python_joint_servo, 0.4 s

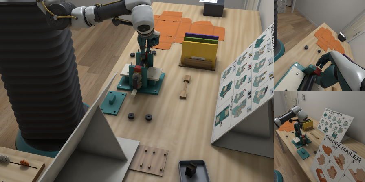R joints 39 21 68 56 -102 -75, 532 -295 110, -1 1 -100, 22 98 1, 29, tips 15 25 124, 24 69 126, 6 69 125, -10 40 63, -21 39 59. Torso joints 428. Base. Camera 522 -1340 720, -2 79 -61, 100 1 -1
arm.servo_j([0.672, 0.367, 1.194, 0.969, -1.774, -1.312])
arm.gripper.move(0.029)
arm.move_thumb(0.015, 0.025, 0.124)
arm.move_index(0.024, 0.069, 0.126)
arm.move_middle(0.006, 0.069, 0.125)
arm.move_ring(-0.010, 0.040, 0.063)
arm.move_little(-0.021, 0.039, 0.059)
torso.move(0.428)
base.move(0.000, 0.000, 0.000)

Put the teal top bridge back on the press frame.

arm.servo_j([0.678, 0.384, 1.256, 0.996, -1.814, -1.251])
arm.gripper.move(0.027)
arm.move_thumb(0.015, 0.028, 0.124)
arm.move_index(0.024, 0.067, 0.126)
arm.move_middle(0.006, 0.068, 0.125)
arm.move_ring(-0.010, 0.040, 0.066)
